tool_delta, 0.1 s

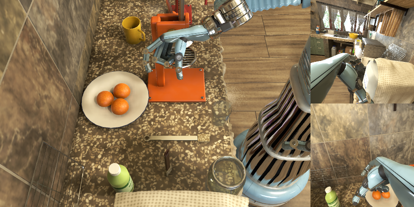R -21 628 501, -21 70 -69, -96 -2 28, 44, tips 16 40 129, 16 131 127, 7 69 82, -10 63 72, -21 60 63. L 240 569 171, -74 67 5, -2 -9 100, 108, tips 16 -23 126, 25 -155 127, 7 -155 127, -11 -156 122, -28 -156 103. Camera 983, -6 85 53, 100 7 0

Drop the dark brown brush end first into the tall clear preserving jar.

R507487551502496499490t500503499i500488500m500500500r500501500l501500500 L500500500
